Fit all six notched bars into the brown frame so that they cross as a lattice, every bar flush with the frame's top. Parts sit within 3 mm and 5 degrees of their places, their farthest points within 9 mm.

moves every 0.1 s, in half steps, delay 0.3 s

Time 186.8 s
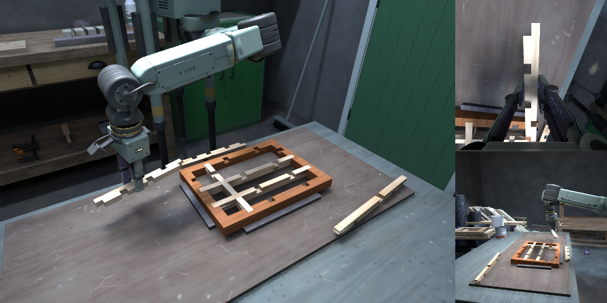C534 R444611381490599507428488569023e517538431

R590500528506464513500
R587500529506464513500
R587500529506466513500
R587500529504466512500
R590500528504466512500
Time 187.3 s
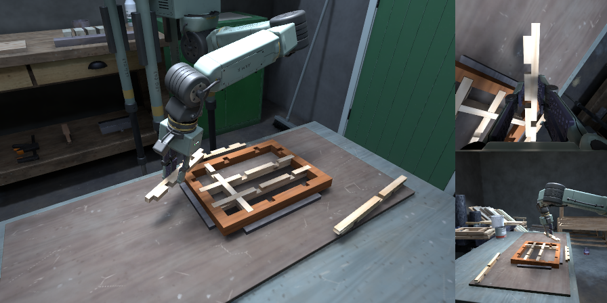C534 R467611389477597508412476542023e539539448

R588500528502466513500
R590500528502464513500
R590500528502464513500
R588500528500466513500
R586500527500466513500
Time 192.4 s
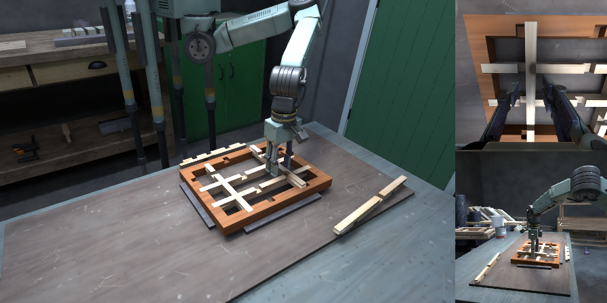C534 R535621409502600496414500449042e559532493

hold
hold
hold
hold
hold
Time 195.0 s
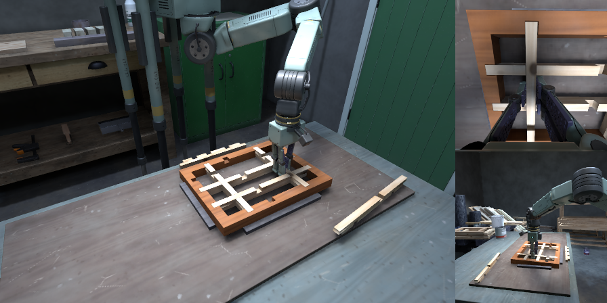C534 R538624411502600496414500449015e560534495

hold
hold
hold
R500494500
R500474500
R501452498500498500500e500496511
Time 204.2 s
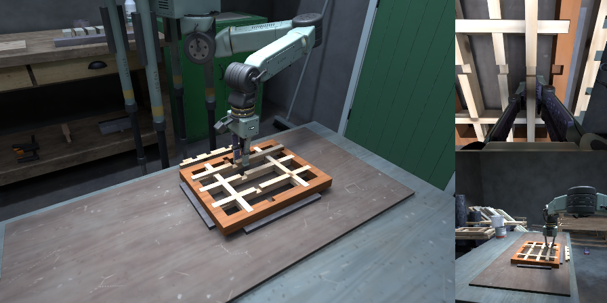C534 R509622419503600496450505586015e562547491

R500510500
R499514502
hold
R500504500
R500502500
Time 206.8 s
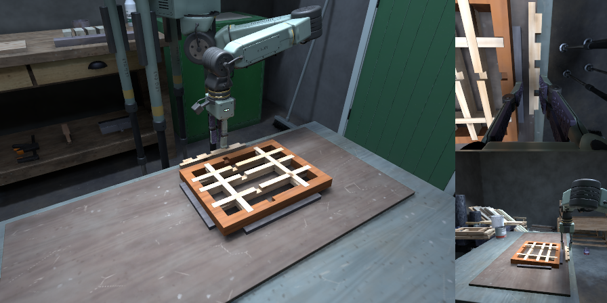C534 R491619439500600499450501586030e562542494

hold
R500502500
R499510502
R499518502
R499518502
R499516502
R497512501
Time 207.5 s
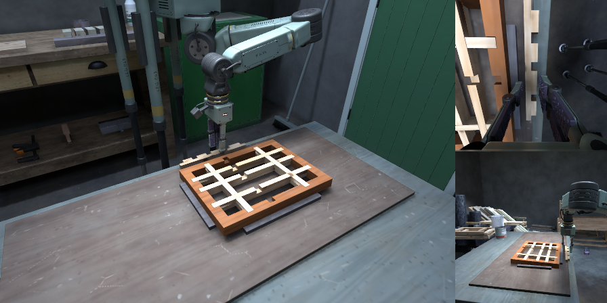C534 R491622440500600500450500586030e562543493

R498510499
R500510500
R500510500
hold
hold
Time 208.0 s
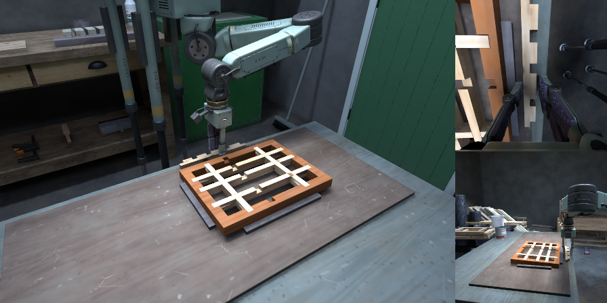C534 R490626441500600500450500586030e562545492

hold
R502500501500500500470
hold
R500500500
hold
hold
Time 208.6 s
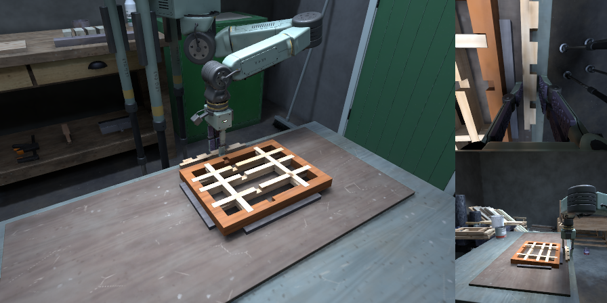C534 R490627441500600499450500586028e562546492

hold
hold
hold
hold
hold
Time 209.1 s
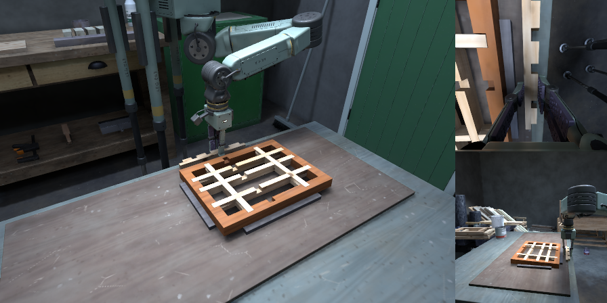C534 R490627441500600499450500586023e562546492

R500478500
R500456500e498484510
R501438496499506497500
R505436491497514497500
R509450482493524495500
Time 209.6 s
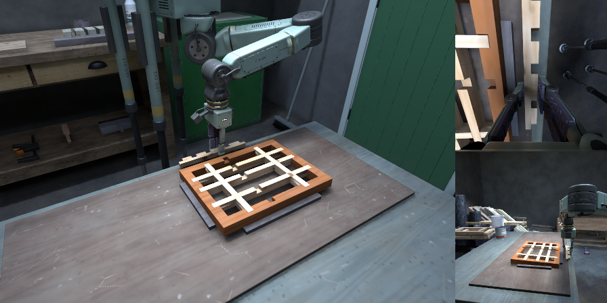C534 R490624441500600499450501586023e562545492

R513466475489532496500
R516482468487536495500
R517492464487536495500
R519498460487536495500
R519500460486536497500
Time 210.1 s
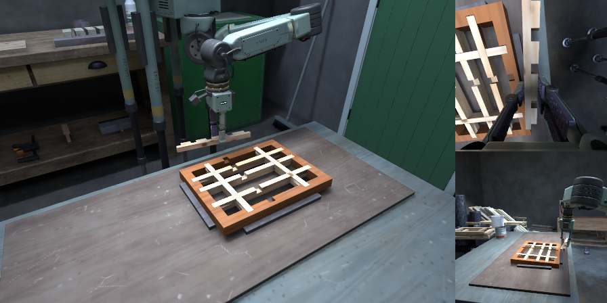C534 R492612436503600493467507594023e562540495

R518500462486536497500
R518500462485536499500
R518500462485536499500
R518500462485536501500
R516498461485536501500
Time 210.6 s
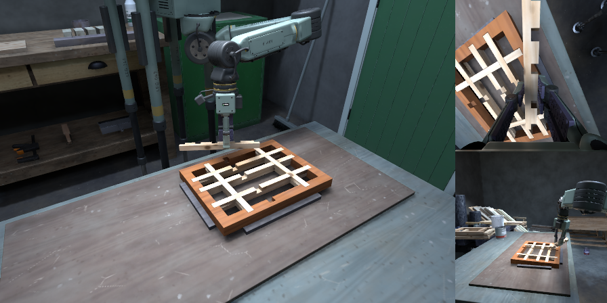C534 R497611426501598480500520598023e563543498

R518498462484536503500
R516500461486536503500
R518500462486536503500
R516498461485536505500
R515498463487536506500
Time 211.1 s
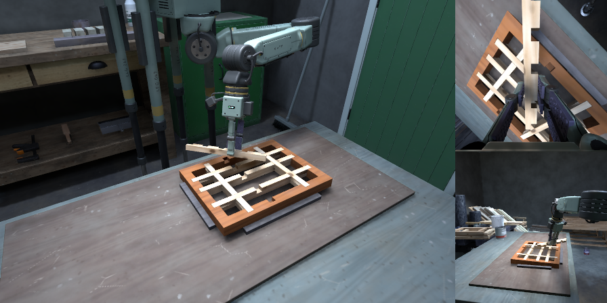C534 R502611416492595469531532589023e564550504

R518500462487538506500
R517502464487538506500
R515502463488536509500
R515504463488536509500
R515508463490536509500
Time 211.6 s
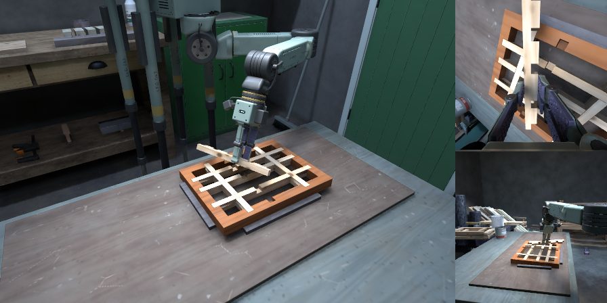C534 R506611406475590463556544570023e565559507

R514514467490536509500
R511520474490528509500
R508524484494520506500
R503518492
R501508498500504500500
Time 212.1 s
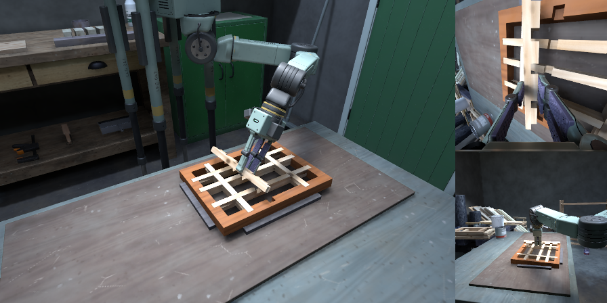C534 R510613397456583466570555545023e564571504

hold
hold
R500504500
R500508500
R500510500
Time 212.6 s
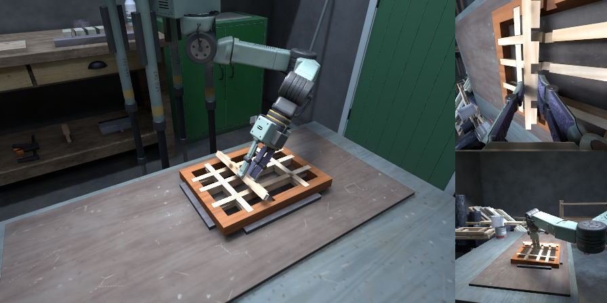C534 R511616395452582468572557539023e564576502

R500510500
R500508500
R500508500
R501506498
R501504498
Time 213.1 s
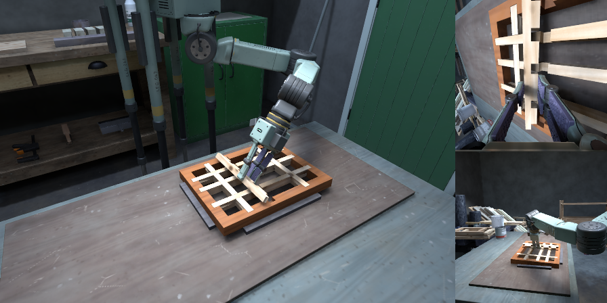C534 R511619395452582468572557539023e564577502

R500502500
hold
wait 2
R500502500500500500519
hold
hold
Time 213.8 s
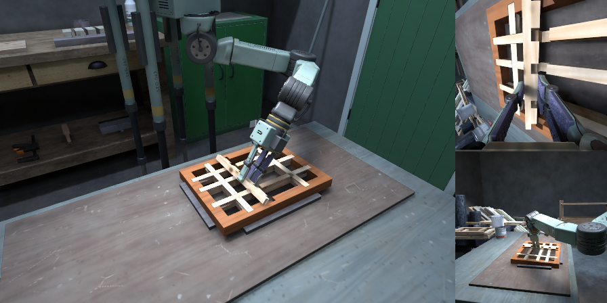C534 R511620395452582468572557539023e563577502

hold
hold
hold
R500500500505500493500
R498500499511500483500
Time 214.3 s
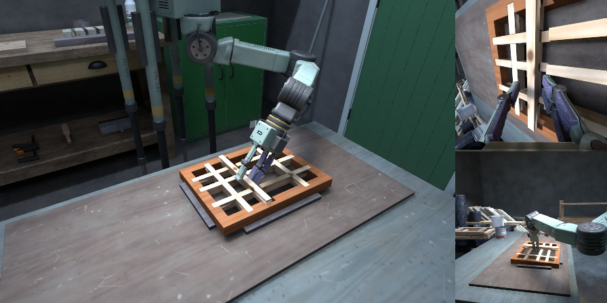C534 R511620395452582468572557539042e563578502

R498500499516500474500
R498502499517498472500
R498502499517498472500
R496502499517498470500
R498502499517498470500
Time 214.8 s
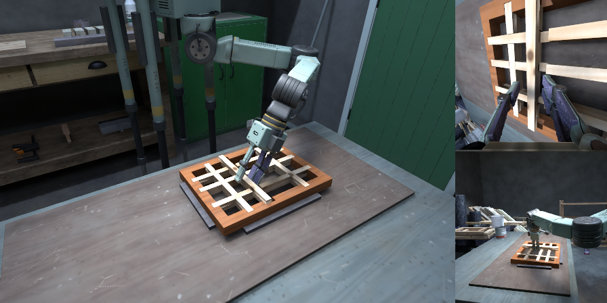C534 R511620395461588474578547542042e564571497

R498504499517498472500
R499504497517498472500
R497502497517498470500
R498502499513498477500
hold
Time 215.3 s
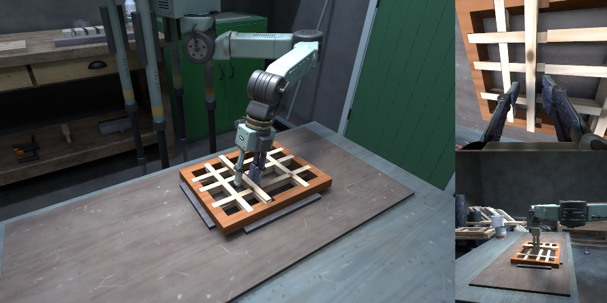C534 R510621395486598488585518549042e561556482

R502500501501500496500
hold
R498500499
R498500499500500500460
R500500500500500500460
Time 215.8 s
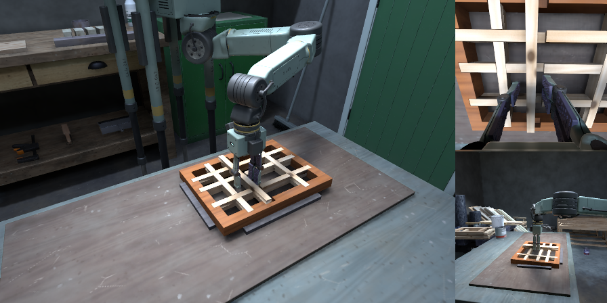C534 R510621395502600496586500551042e557549473

R502500501500500500460
R502500501500500500463
hold
hold
hold
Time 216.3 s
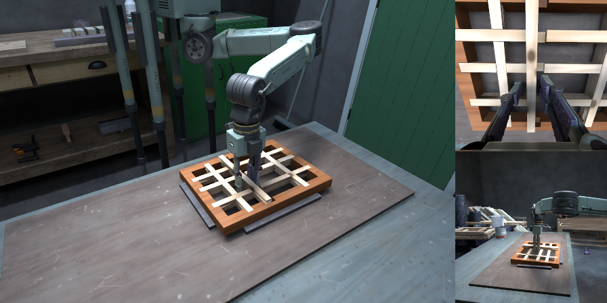C534 R510621395503600496586500551030e557549472

hold
hold
R505498504
R509498505
R512500507
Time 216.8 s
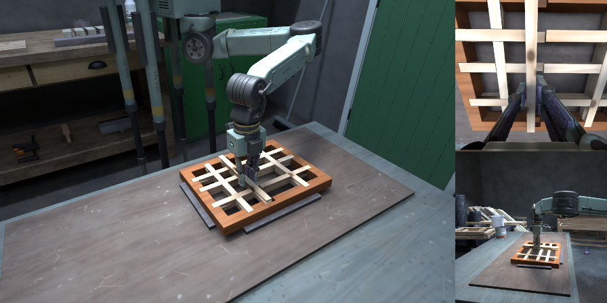C534 R510621395503600496586500551015e557549472

R512502507
R511504506
hold
R504504501
R504502501
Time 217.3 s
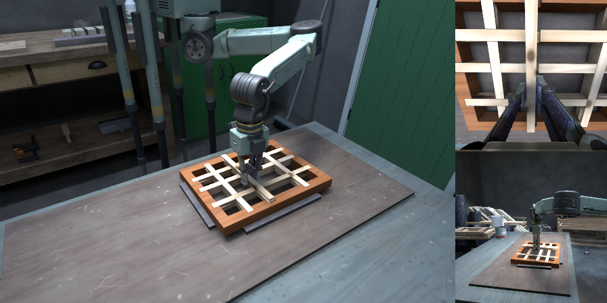C534 R512621396503600496586500551015e558549475

R502504501
R498506499500500500500
R498512499
R498514499
R500510500
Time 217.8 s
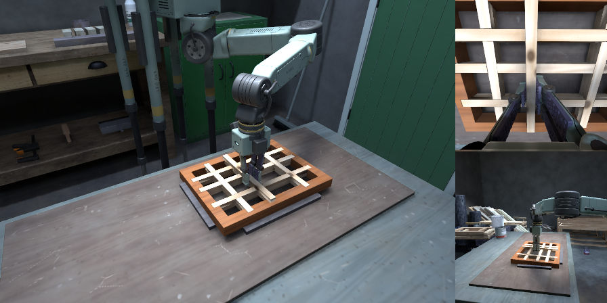C534 R513622396503600496586500550015e558549475

hold
hold
R500502500500500500511
hold
hold
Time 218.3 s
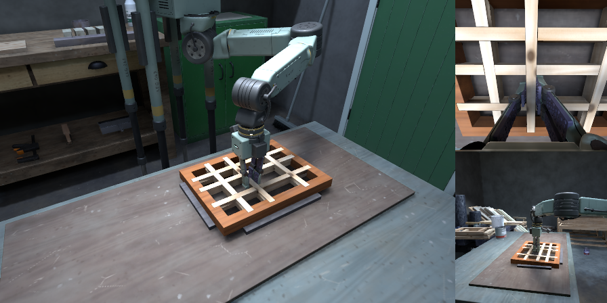C534 R513624396502600496586500550015e558550475

hold
hold
hold
R500496500
R500478500
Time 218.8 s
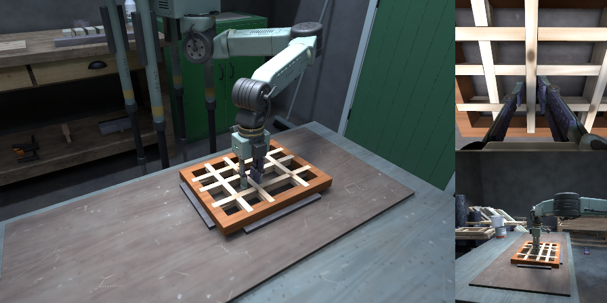C534 R513624396502600496586500550026e558551475

R500454500e502488507
R500430500e498474506
R500418500
R500418500
R500426500
R500438500
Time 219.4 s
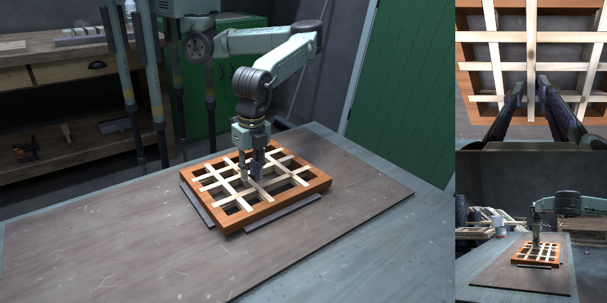C534 R513616396502600496586500550026e558548476

R500454500
R500474500
hold
hold
hold
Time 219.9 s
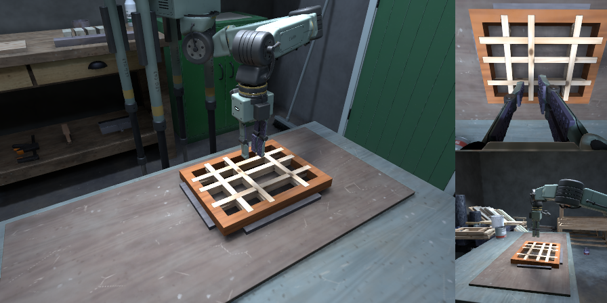C534 R513598396502600496586500550026e557539477

hold
hold
hold
hold
hold
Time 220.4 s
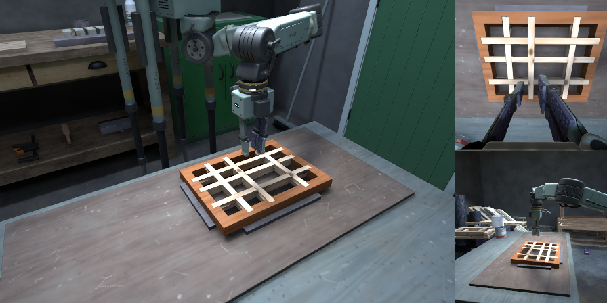C534 R513597396502600496586500550026e557538477

hold
hold
hold
hold
hold
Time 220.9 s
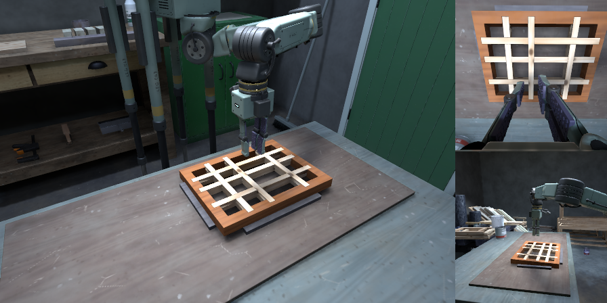C534 R513597396502600496586500550026e557538477

done
